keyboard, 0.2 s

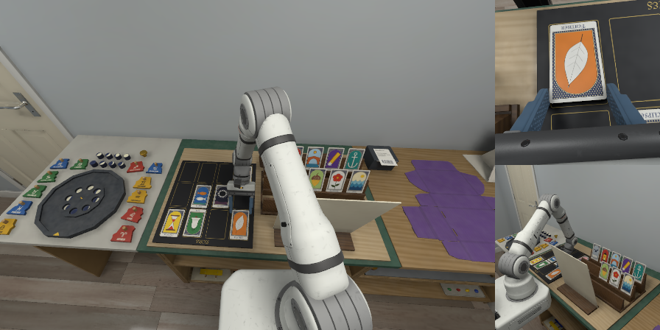R -28 761 430, -3 81 -58, -100 1 6, 70. Base. Head 0 48. Camera 803, 0 74 67, 100 0 0

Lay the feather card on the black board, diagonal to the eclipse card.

> f4 w1 x1
